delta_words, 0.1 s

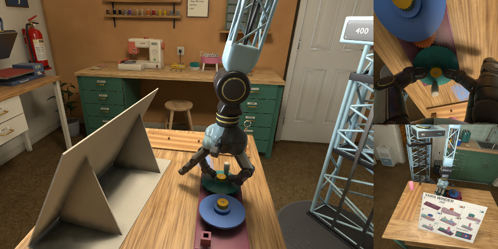R 108 419 562, -1 100 1, -88 -1 48, 33, tips 0 -30 158, 30 114 166, 0 27 160, -30 112 167. Camera 463, 1 40 91, 100 -2 0

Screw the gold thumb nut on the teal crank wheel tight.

R near 1 ccw 28 close 1t500500501i500509493r500512491
